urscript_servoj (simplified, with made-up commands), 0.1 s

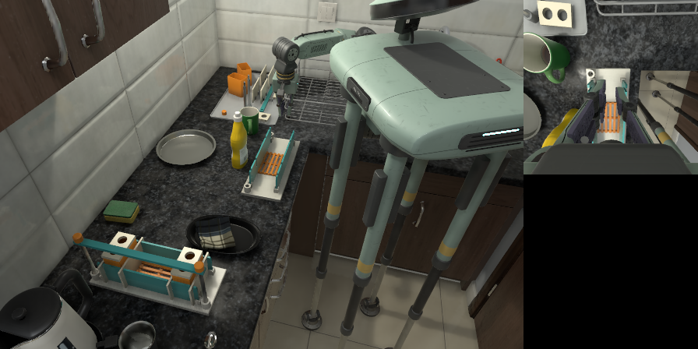R joints 22 108 -65 131 115 -102 142, 459 224 167, 12 -6 -99, -47 -88 0, 16. Torso joints 612. Base. Camera -719 579 907, 74 -17 -65, -22 -98 0
servoj([0.3796, 1.8776, -1.1272, 2.2873, 2.0125, -1.7886, 2.4840])
rq_move(221)
set_torso([0.612])
set_base([0.000, 0.000, 0.0000])

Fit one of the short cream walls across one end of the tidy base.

servoj([0.4539, 1.8704, -1.2057, 2.1612, 1.9335, -1.7615, 2.2585])
set_base([0.000, 0.000, -0.0002])
